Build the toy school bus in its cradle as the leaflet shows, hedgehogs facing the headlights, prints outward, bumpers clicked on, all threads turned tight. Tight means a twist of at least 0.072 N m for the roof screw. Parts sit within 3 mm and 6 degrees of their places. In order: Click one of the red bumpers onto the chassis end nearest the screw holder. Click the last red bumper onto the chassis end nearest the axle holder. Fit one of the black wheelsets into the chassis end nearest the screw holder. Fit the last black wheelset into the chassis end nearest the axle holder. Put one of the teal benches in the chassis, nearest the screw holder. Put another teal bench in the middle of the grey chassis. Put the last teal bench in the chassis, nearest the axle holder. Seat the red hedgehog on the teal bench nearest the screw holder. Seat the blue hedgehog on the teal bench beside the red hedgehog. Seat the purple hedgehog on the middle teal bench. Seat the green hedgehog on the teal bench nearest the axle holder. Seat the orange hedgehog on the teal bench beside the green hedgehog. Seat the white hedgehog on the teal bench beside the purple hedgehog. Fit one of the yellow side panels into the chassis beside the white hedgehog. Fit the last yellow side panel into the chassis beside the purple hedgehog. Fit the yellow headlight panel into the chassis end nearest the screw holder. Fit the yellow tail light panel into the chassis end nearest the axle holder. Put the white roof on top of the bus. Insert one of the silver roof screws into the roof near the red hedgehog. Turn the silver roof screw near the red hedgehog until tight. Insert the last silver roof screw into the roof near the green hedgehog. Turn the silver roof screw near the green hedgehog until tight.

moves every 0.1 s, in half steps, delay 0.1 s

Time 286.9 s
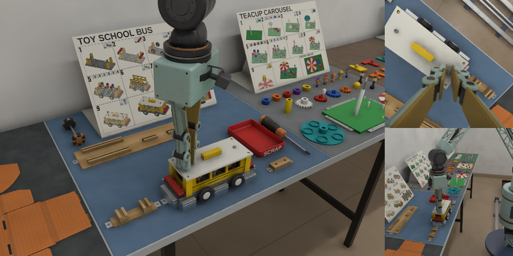C532 R498615405500600500453500412013e583452381

hold
hold
hold
hold
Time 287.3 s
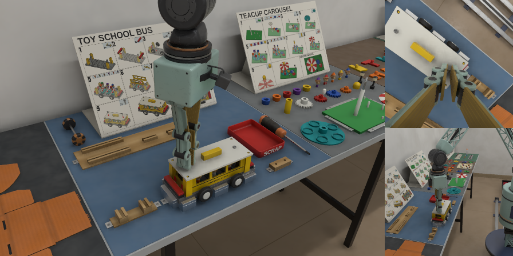C532 R498615406500600500453500412004e583452381

R500502500
hold
hold
R500500500500504500500
R500500500500532500500
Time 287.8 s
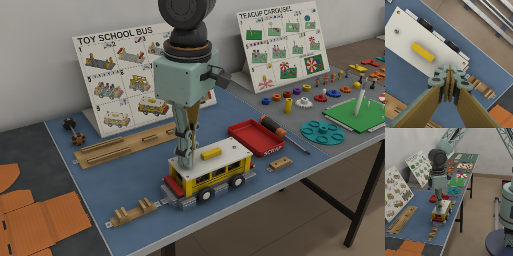C532 R498615405500600500452500412000e583452381

R500500500500564500500
R500500500500582500500
R500500500500584500500
R500500500500556500500
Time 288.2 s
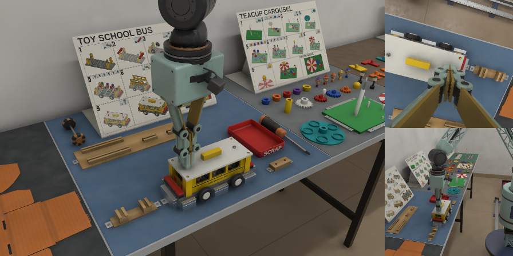C532 R498615406500600500418500443000e583452381

hold
hold
R500500500500500500500
R500498500
R500496500500500500516
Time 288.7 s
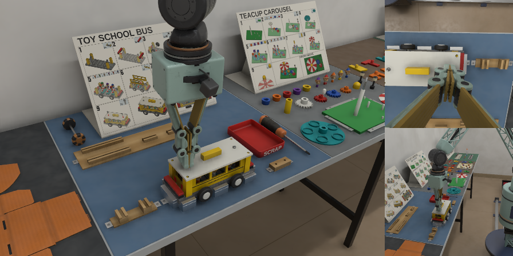C532 R498615406500600500409500458000e583452381

hold
hold
hold
hold
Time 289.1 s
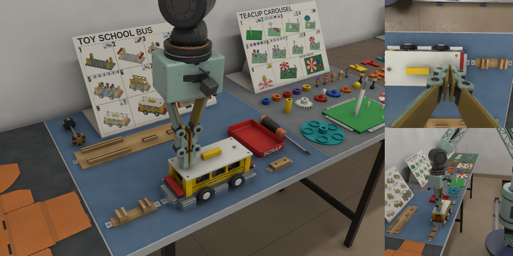C532 R498614406500600500409500458007e584452380

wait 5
R500502500
hold
hold
hold
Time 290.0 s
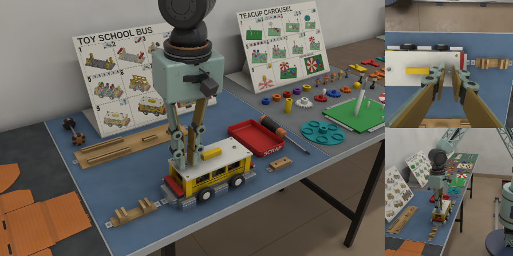C532 R498615406500600500409500458016e584452380

R500500500500500500496
hold
R500500500500494500500
R500502500500466500500
R500504500500436500500
R500506500500420500500
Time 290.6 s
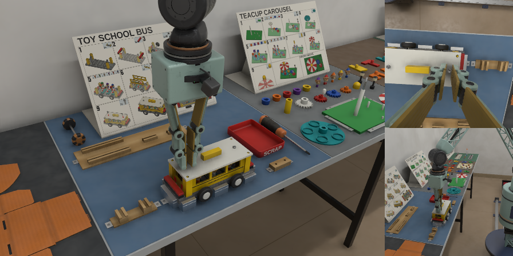C532 R498615405500600500414500449012e583452381

R500506500500418500500
R500504500500444500500
hold
hold
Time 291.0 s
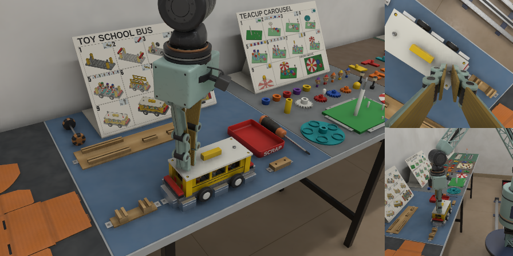C532 R498616405500600500451500413012e583452381

hold
R500502500500500500488
hold
hold
hold
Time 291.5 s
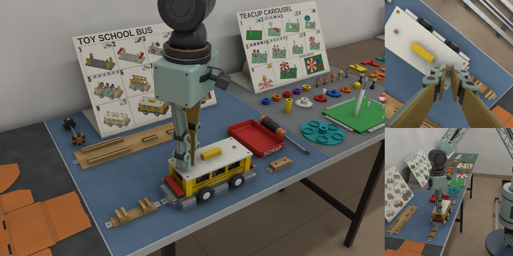C532 R498616405500600500453500412012e583452381

hold
hold
R500502500500512500500
R500502500500544500500
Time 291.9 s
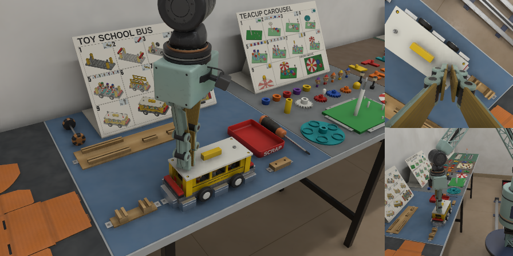C532 R498616405500600500453500412007e583452381

R500502500500570500500
R500502500500580500500
R500502500500582500500
R499502502500582500500
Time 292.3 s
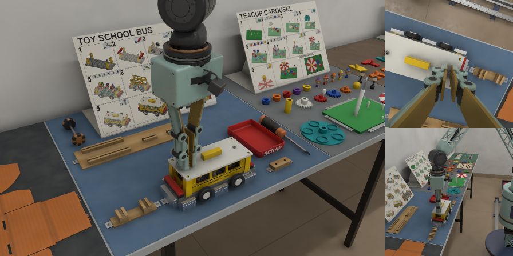C532 R498616405500600500420500440007e583452381

R501502503500582500500
R501502503500582500500
R502502501500582500500
R500502500500582500500
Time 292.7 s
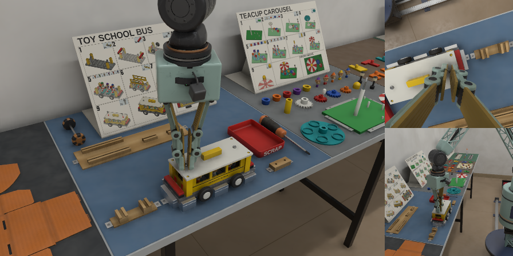C532 R498616405500600500400500496007e583452381

R500502500500582500500
R500502500501582498500
R502502501500582500500
R502502501500582500500
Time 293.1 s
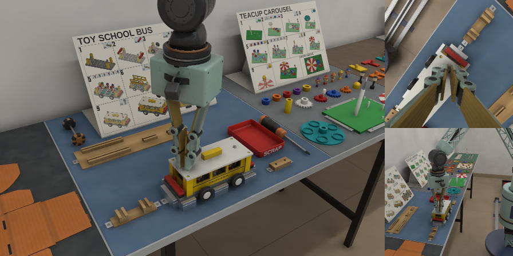C532 R498616405500600500415500553007e583453381

R502502501500582500500
R500502500501584498500
R502502501500584500500
R502502501500584500500
